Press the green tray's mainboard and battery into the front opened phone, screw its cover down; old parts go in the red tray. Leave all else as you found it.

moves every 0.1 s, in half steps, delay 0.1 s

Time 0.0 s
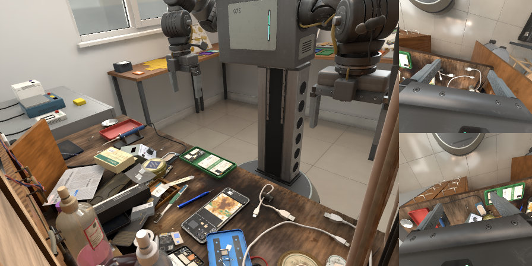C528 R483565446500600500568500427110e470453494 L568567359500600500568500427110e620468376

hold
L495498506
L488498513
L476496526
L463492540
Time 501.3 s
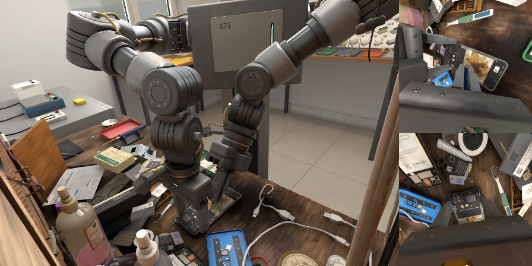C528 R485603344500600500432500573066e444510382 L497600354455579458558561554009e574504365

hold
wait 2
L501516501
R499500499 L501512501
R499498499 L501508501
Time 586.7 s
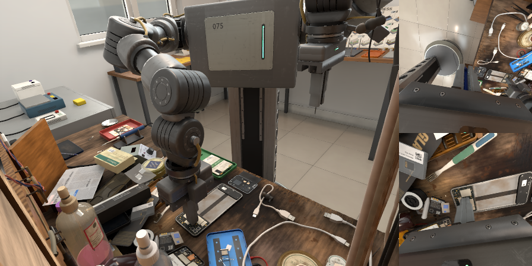C528 R485605344500600500574500568000e458514396 L559554373500600500427500432008e618468363

R499516501
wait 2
R500514500
R500510500
R500504500
R500498500
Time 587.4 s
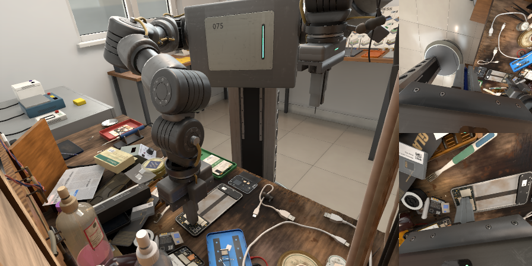C528 R485605344500600500574501568000e458514396 L559554373500600500427500432008e618468363

R501490501
R500482503
R503476508500494500500
R505474515500484500540
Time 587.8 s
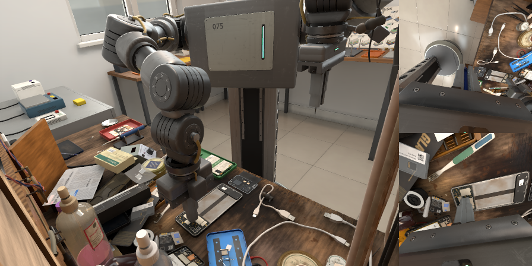C528 R485602345500600500573500568000e457513396 L559554372500600500427500432008e618468363

R511474532500470500540
R515478549500456500540e471462511
R518482563500442500540
R523486576501432499540
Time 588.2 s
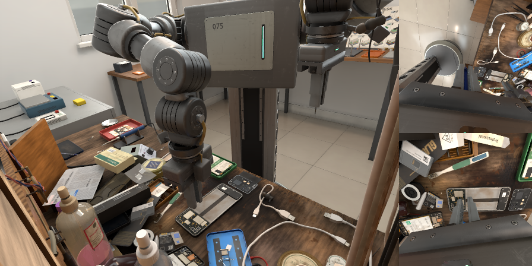C528 R487597352500600499554501584019e453507397 L559555372500600500427500432008e618468363

R523488581501428499540
R523488581500426500540
R524490580500426500536
R526490581501424499500e493468510
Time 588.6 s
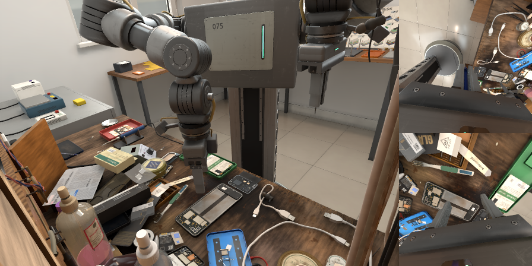C528 R493595371500600499499501600084e446499401 L559554372500600500427500432008e618468363

R525490583503424500500
R523490581501426501500
R523490573500434500500
R519492561500444500500
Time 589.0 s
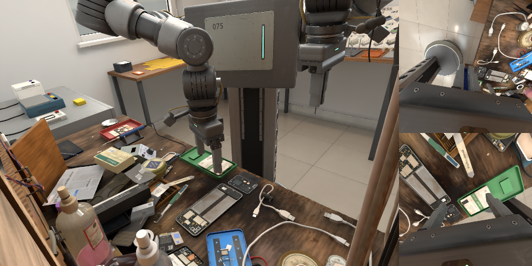C528 R497593385500600499454500589091e446495402 L559554372500600500427500432008e618468363

R514494543501460499500
R510496528503474500500
R503498514
R500500506500496500500
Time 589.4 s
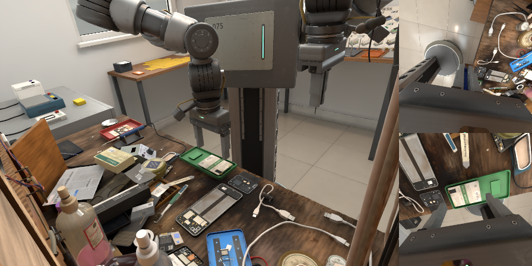C528 R500592393500600500432500573091e447492402 L559554372500600500427500432008e618468363

hold
R500500500
hold
hold
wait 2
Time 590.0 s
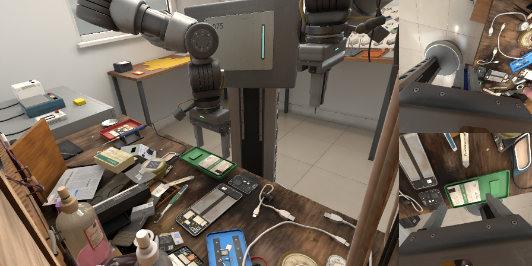C528 R500592394500600500432500573091e447492402 L559554372500600500427500432008e618468363

hold
R500508500
R501518501
R503528500
R501536499
R500538500
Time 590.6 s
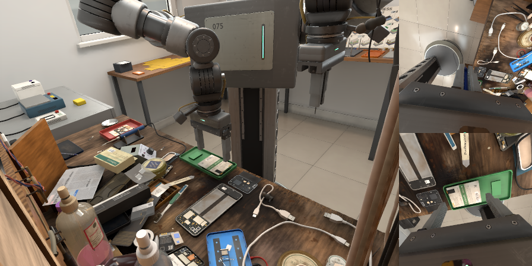C528 R500596394500600500432500573091e448497401 L559554372500600500427500432008e618468363

R500536500
R500524500500498500500e510512495
R500514500e506504497
R500506500
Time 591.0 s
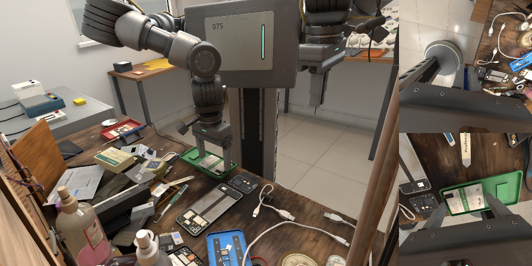C528 R500602394500600500431500573091e449500400 L559555372500600500427500432008e618468363

hold
R500502500
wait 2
R500500500500500500496
hold
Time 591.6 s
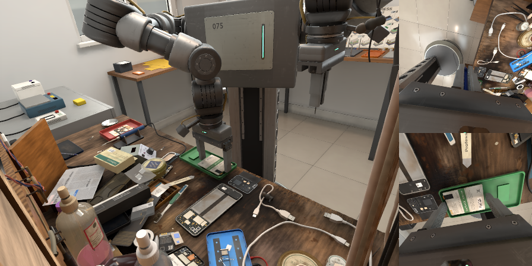C528 R500603394500600500431500573091e449501399 L559554372500600500427500432008e618468363

hold
R500500500501500501496
hold
R500500500500500500496
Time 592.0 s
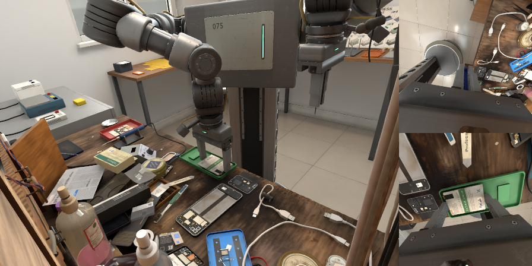C528 R500603394500600500431500572085e449501399 L559554372500600500427500432008e618468363

hold
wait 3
R499498501500500500505
R499494501
R500482500
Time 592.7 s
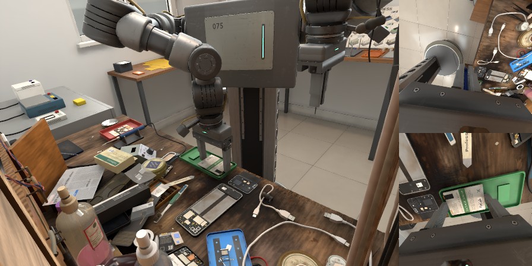C528 R500603394500600500431500572084e449501400 L559555372500600500427500432008e618468363

R500472500
R500464500
R500464500
R500468500
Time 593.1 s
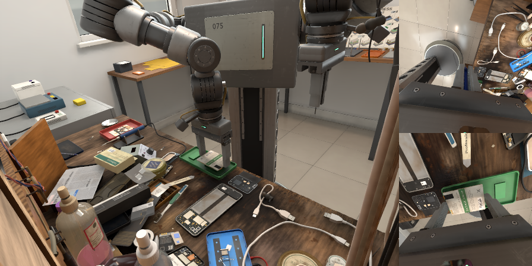C528 R500598394500600500431500572084e448497401 L559555372500600500427500432008e618468363

R500478500
R499488501
hold
hold
